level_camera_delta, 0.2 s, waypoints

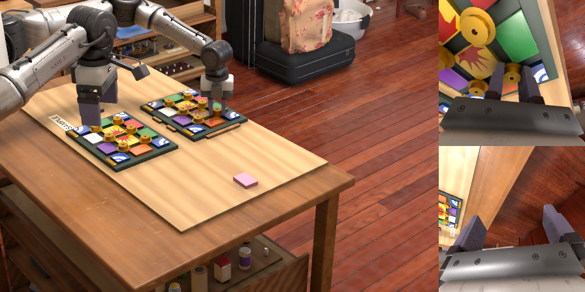R -246 633 1281, 0 100 0, -19 0 -98, 94. L -13 943 1899, 0 100 0, 100 0 -3, 26. Base. Camera 991, 0 49 87, 100 1 0

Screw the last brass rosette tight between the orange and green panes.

R500500500 L500500500500562500490 B500500500
